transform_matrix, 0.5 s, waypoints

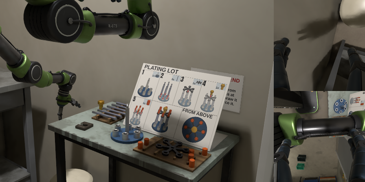R 251 -229 1394, 0 0 -100, 100 0 0, 126, tips 0 -75 146, 12 74 147, -12 74 147. L 688 443 736, 45 16 -88, -89 4 -45, 126, tips 0 75 146, 12 -74 147, -12 -74 147. Camera -467 -916 1389, 77 58 -28, 61 -80 3
right matrix: 0.000 1.000 -0.002 0.251 1.000 0.000 -0.001 -0.229 -0.001 -0.002 -1.000 1.394; gripper: 0.126; thumb: 0.000 -0.075 0.146; index: 0.012 0.074 0.147; middle: -0.012 0.074 0.147
left matrix: 0.039 -0.893 0.449 0.688 -0.986 0.039 0.163 0.443 -0.163 -0.449 -0.878 0.736; gripper: 0.126; thumb: 0.000 0.075 0.146; index: 0.012 -0.074 0.147; middle: -0.012 -0.074 0.147

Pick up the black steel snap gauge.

right matrix: 0.000 1.000 -0.001 0.252 1.000 0.000 -0.001 -0.229 -0.001 -0.001 -1.000 1.465
left matrix: 0.039 -0.892 0.450 0.688 -0.986 0.040 0.164 0.443 -0.164 -0.450 -0.878 0.808
